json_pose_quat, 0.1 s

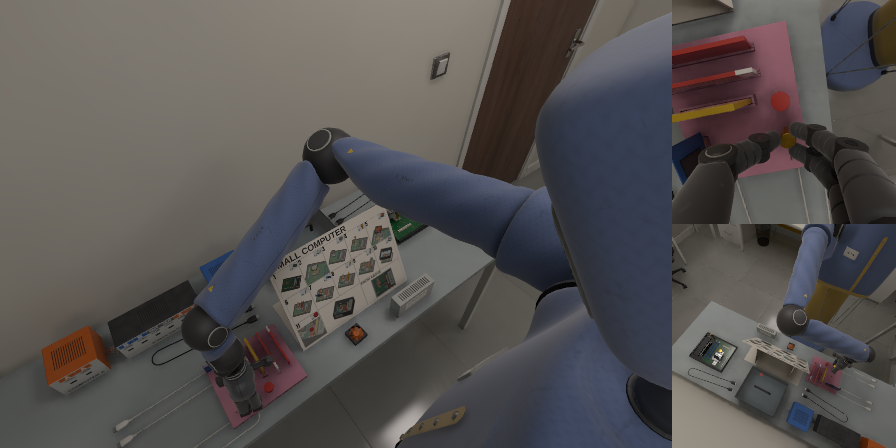R 539 182 59, 0 0 -100, -94 33 0, 9, tips 0 -15 177, 15 16 178, -15 17 178. Base. Camera 135 196 1065, 52 -42 -74, -65 -76 -3
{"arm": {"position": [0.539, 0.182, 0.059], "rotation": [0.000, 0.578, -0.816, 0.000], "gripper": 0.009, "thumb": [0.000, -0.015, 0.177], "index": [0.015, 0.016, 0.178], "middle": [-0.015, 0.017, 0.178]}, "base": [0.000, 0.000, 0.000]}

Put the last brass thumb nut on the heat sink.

{"arm": {"position": [0.538, 0.182, 0.059], "gripper": 0.000, "thumb": [0.000, -0.007, 0.174], "index": [0.015, 0.010, 0.176], "middle": [-0.015, 0.009, 0.175]}}
